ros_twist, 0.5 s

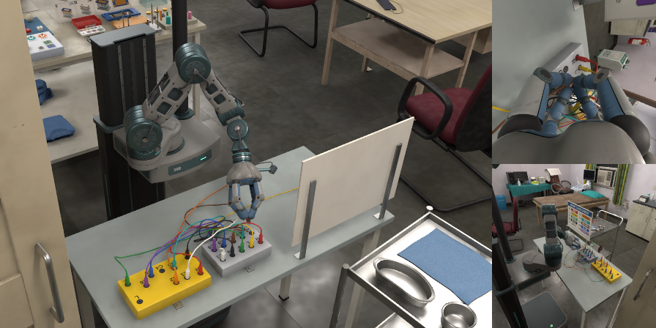R 516 13 92, 66 -37 -65, 8 -83 55, 9, tips 0 -18 156, 12 0 154, 0 11 154, -17 0 156. Base. Camera 1520 -892 1289, -60 53 -60, 63 77 5

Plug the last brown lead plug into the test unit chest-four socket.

twist: {linear: {x: 0.000, y: 0.019, z: -0.043}, angular: {x: 0.02, y: -0.02, z: 0.00}}
gripper: {position: 0.009}
thumb: {thumb_x: 0.000, thumb_y: -0.007, thumb_z: 0.004}
index: {index_x: 0.012, index_y: 0.000, index_z: 0.007}
middle: {middle_x: 0.000, middle_y: 0.011, middle_z: 0.006}
ring: {ring_x: -0.013, ring_y: 0.000, ring_z: 0.007}
cmd_vel: {linear: {x: 0.000, y: 0.000}, angular: {z: 0.000}}
